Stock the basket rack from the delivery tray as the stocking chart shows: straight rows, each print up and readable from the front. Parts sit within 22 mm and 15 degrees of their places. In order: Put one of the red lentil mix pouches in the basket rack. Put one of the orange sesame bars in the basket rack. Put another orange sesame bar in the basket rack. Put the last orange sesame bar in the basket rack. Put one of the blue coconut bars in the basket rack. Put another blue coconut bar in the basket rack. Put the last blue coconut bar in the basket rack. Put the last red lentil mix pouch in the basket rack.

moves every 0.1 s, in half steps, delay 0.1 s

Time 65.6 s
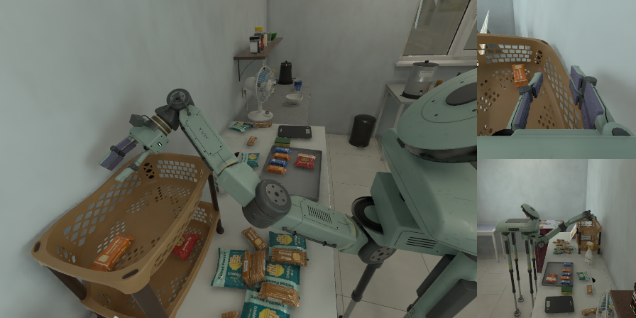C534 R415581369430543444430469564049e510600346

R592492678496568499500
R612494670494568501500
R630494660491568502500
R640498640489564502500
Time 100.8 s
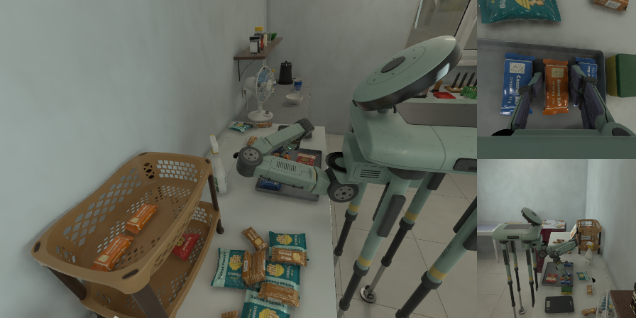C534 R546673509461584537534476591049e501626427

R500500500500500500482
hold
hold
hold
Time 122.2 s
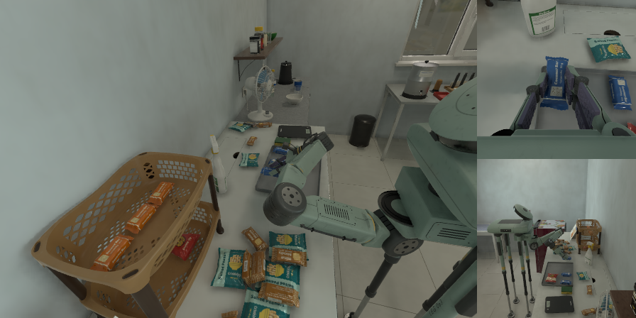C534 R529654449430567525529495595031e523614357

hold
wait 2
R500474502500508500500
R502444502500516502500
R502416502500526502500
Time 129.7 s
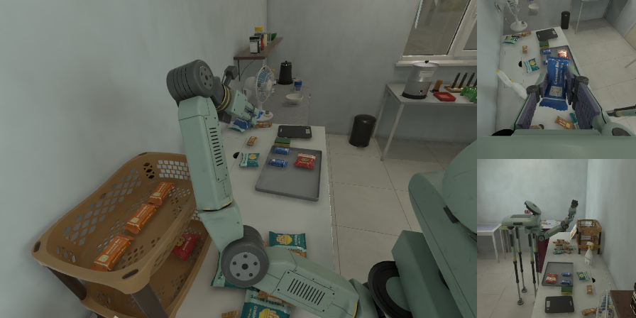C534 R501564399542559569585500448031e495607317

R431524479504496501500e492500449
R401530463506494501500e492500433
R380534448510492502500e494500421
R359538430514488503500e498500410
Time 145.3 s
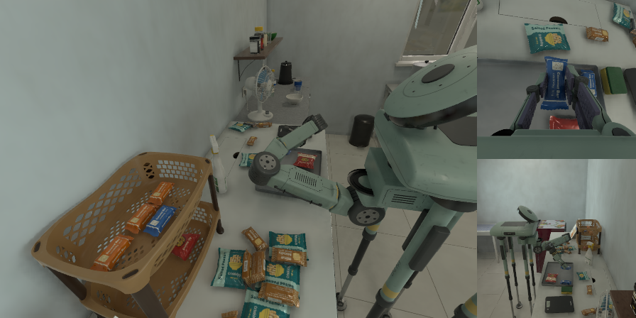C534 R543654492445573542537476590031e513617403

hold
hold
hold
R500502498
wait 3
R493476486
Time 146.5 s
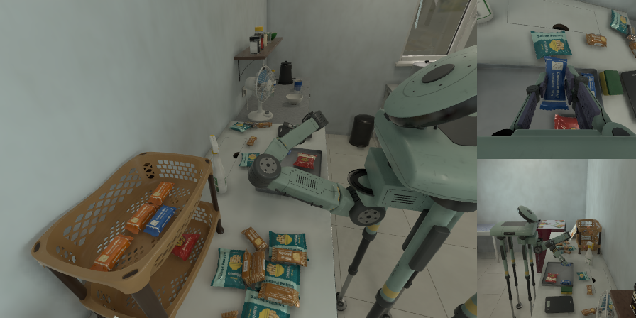C534 R540645487445572543537475589031e513615395

R463410441500498502500e501490437
R458412438502496502500e505490436
R455416440502494502500e519468420
R453418439502492502500e523464419
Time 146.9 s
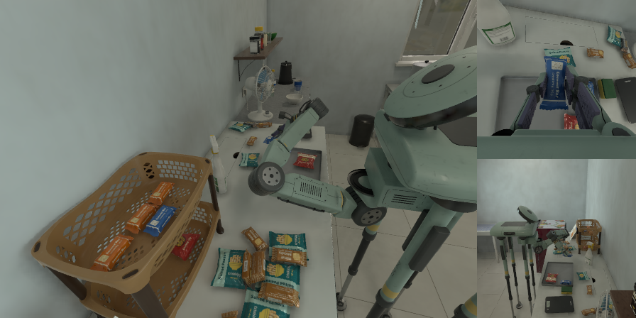C534 R533627474444571543537475590031e513612382

R454418437502492502500
R448420434502490500500
R444424433502490502500e524484435
R442428433502488502500e533474429
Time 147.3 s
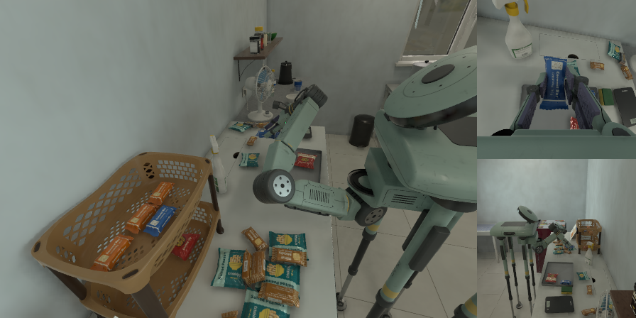C534 R523610461442571541532474591031e517608367

R439430430503486505500
R437436432503484505500
R431440430503482505500
R429444430503480505500
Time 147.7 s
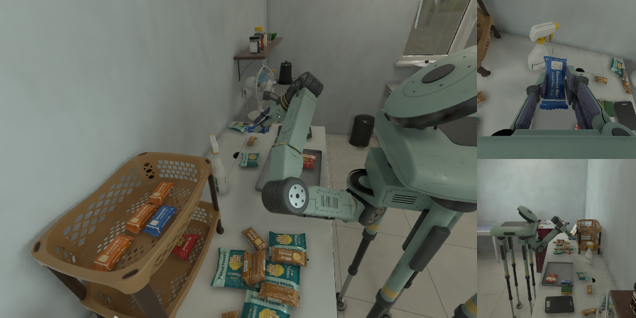C534 R511596447437569536524473593031e523604355

R425446427503478505500
R423454429503476505500e518496471
R421460430503474507500e515498477
R417466430503472507500
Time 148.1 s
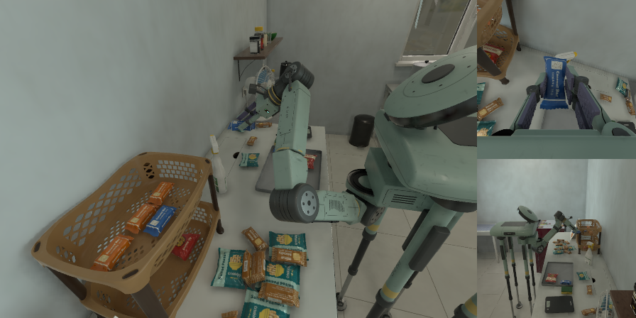C534 R496585432431566528511471595031e527603347

R413468427502470509500
R413474429502470509500
R415480429502470509500
R414482425500466508500
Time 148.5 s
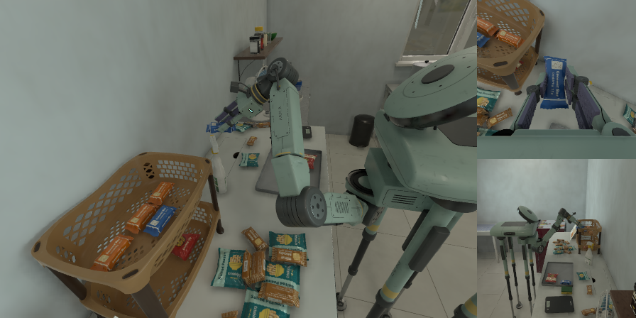C534 R479579418423563515493470595031e531602343

R418486424501466506500e508494493
R421488420501466506500e505496495
R422490414501464506500e498502500
R429492412501462506500e497502504
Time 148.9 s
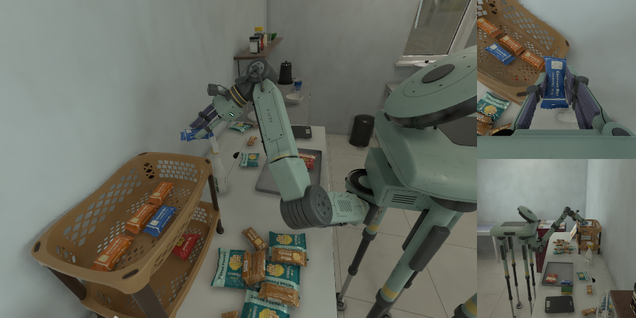C534 R461576401420560496472468591031e533601341

R431496408501462506500
R438498407499462506500
R441500402499460504500
R447502403499460504500
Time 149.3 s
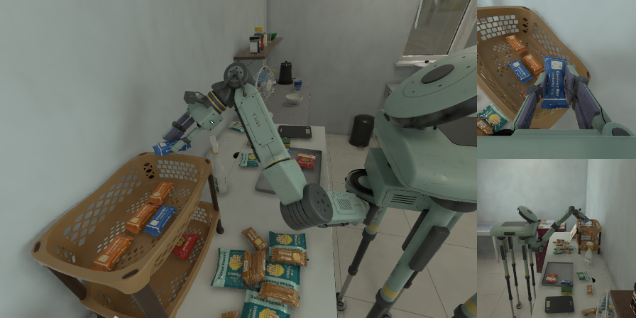C534 R448574382422557476451467581031e533600342

R453506404499460504500
R459508404500460502500
R464510400502460502500
R468512399502462502500
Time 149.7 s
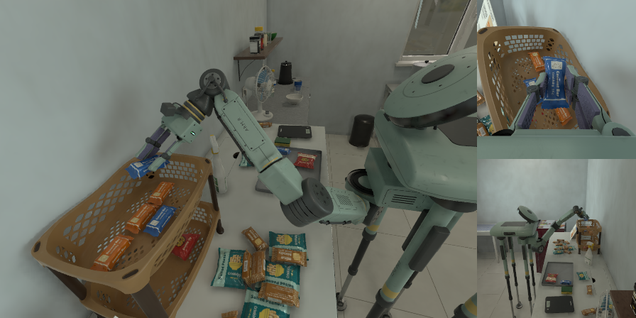C534 R438575362431556455431466564031e533598344

R472516400502462500500
R478516401500462500500
R482518402500462500500
R487516418502468500500
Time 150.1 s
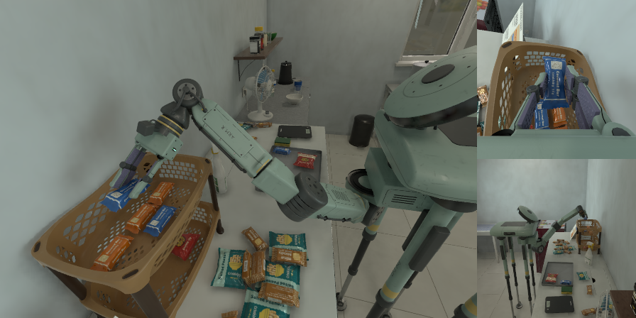C534 R432578340446558438416466541031e531598348

R492514433502474500500
R496508462500484502500
hold
hold
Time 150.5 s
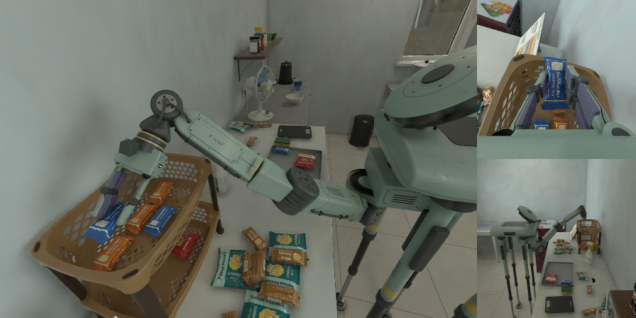C534 R431581326459558430409466525031e528598353

hold
hold
hold
R498534502509504498500
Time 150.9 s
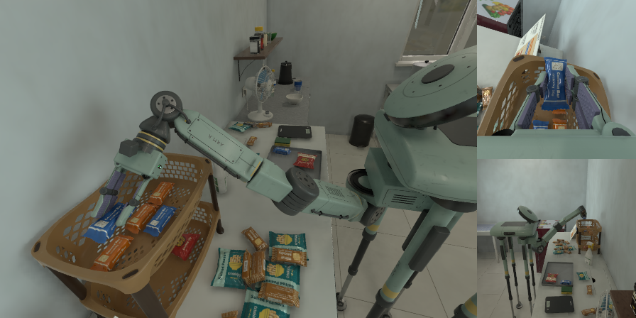C534 R430581326459558430410465525031e528598353

R496570501520506494500
R494596499526506491500e494548452
R494606501528506492500
R497606504522506492500
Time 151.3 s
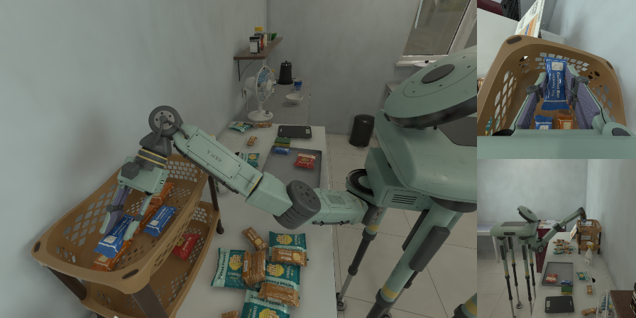C534 R430595327458568440409465523031e527603347

R500594502515504495500
R500572500509502498500
R500550500
R502528500502500498500
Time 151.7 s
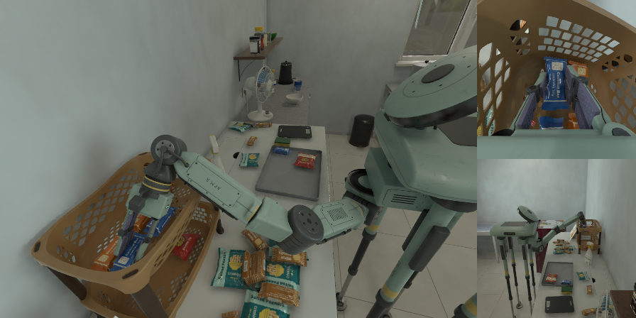C534 R429613327459574447409465522031e528614337

hold
hold
hold
R498500500500500498516
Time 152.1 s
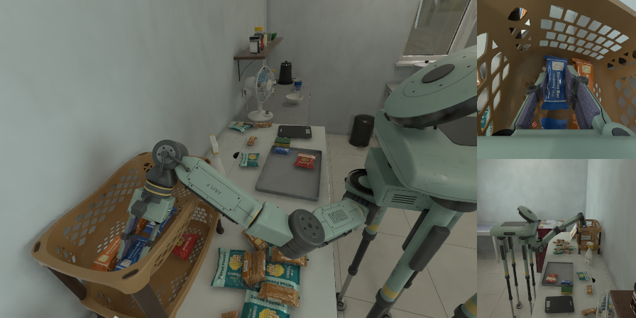C534 R429615327459575448409466522031e528616335

hold
R500500500500500500500
hold
hold
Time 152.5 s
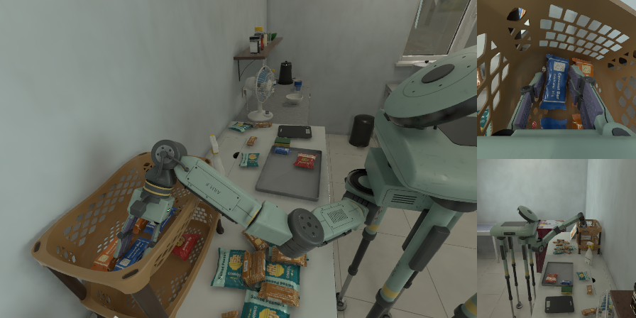C534 R429615327459575448409466522047e528616335

hold
R500498500
R504482499
R509462496498498500500
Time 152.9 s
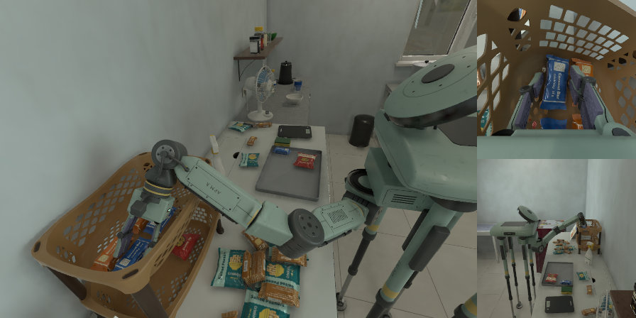C534 R429615327459575448409466522047e528616335

R511436496496498501500
R507418497491498504500
R500406500482496507500
R494400501476494507500
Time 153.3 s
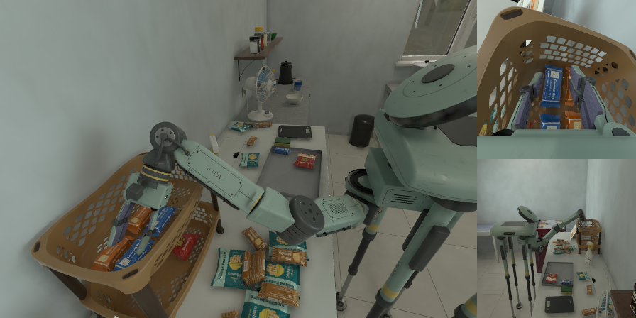C534 R431601326459572444409466522047e528609340

R489400502472494506500
R492408507472496506505
R504436538478510506500
R517462573487526503500
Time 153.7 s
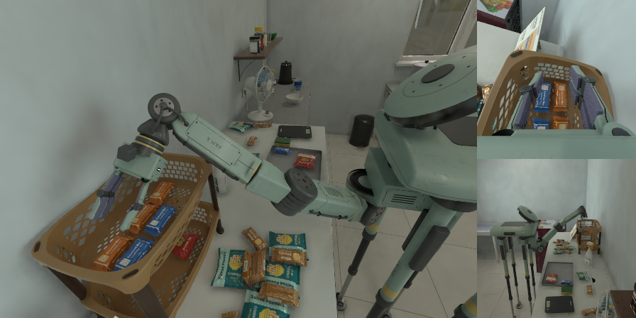C534 R430582327458560431409466526048e527599353

R527476596491538502500e525502448
R533480605494540501497
R535486607494540501500
R538490610496540499500
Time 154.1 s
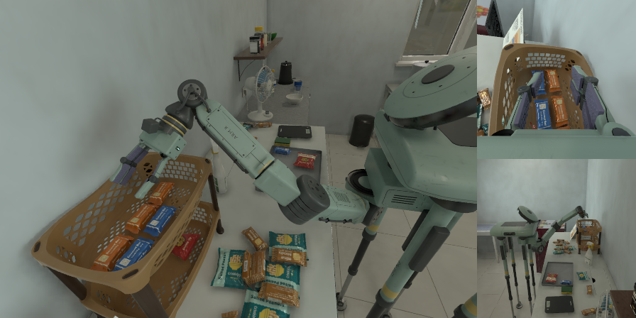C534 R435577347441554440420467550050e532598346

R543494609496540499500
R542498611496540497500
R546502612498538498500
R549504610498538498500e492510498
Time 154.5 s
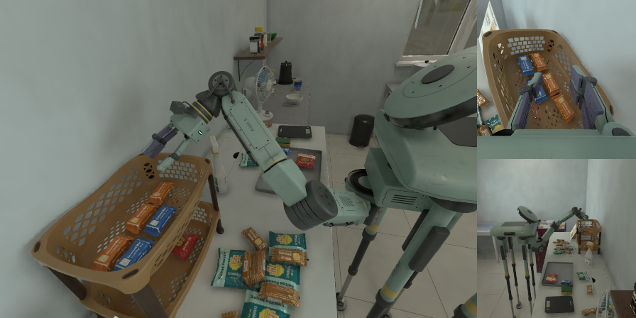C534 R444575370427552457437470571049e535598341

R551506611498538498500
R552510611499538496500
R551512607499534496500
R554516605497534495500
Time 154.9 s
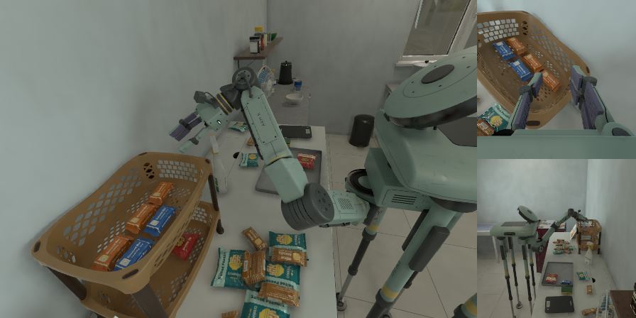C534 R454577392418553476457472586049e533600341

R556518606497534493500
R558520606497534493500
R558520602499532494500e477508530
R560524602499532494500e475510534
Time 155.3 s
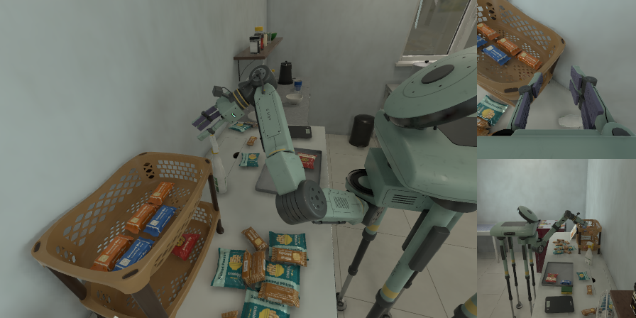C534 R465580414417555494477475594049e530600345

R560526602497532493500e476506538
R561528601497530493500e479502541
R563530601497530493500e479502543
R561532599497528493500e480502547
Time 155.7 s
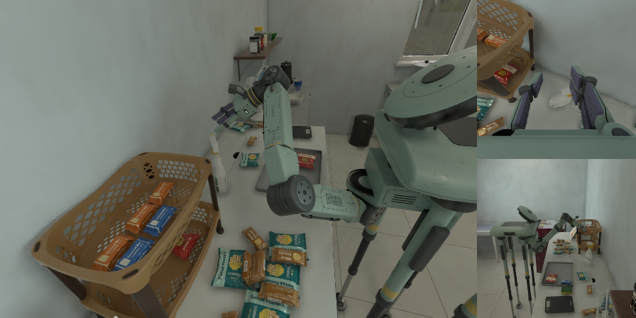C534 R478586435420559511497477597049e526601353

R562532597495528493500e482502549
R564534595495528493500e483502554
R564534593495528493500
R564536593495526493500
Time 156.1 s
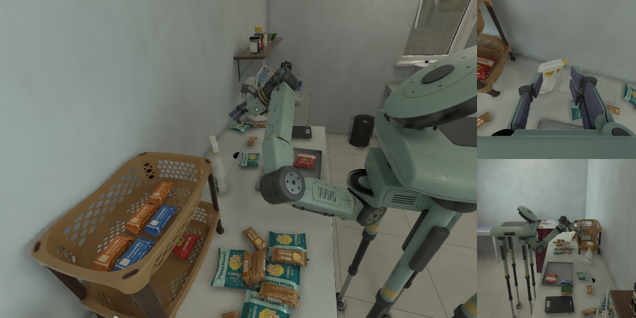C534 R490592455426563524515480597049e522602363

R566542593495524493500
R565542589495524493500
R568546588493524492500e488506565
R564546585493520494500e492506568
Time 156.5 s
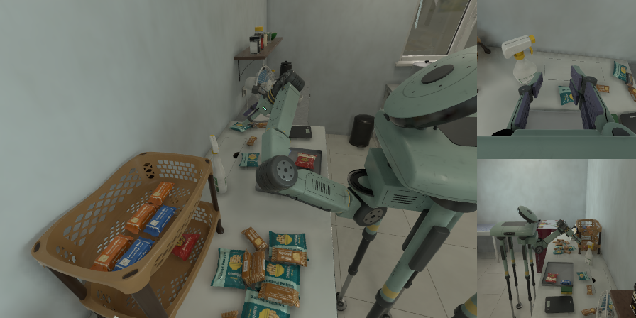C534 R504601474434567534531483594049e520601375

R566552585493518494500e496506571
R567554581495518495500
R568556577493516492500
R568562575493514492500
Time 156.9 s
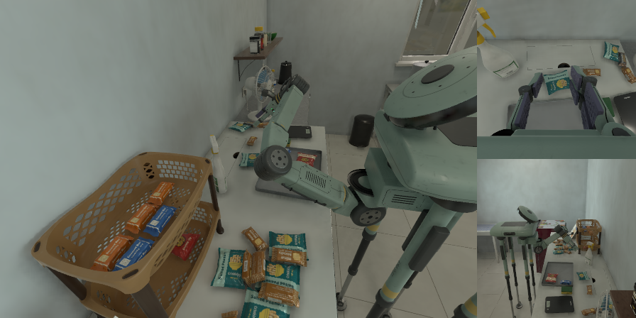C534 R517612491441571538542486590049e519602389

R568566574493512492500
R568568567493510494500
R569574563493506494500e510518578
R565576559493504494500
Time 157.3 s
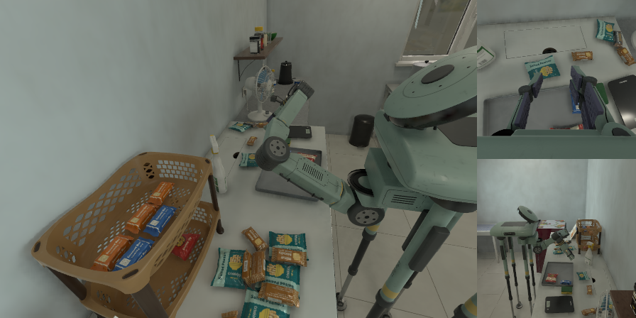C534 R531625506447576538548489587049e520603404

R566584555491500492500
R566588548491498492500
R563588542491494492500
R559588533493492492500
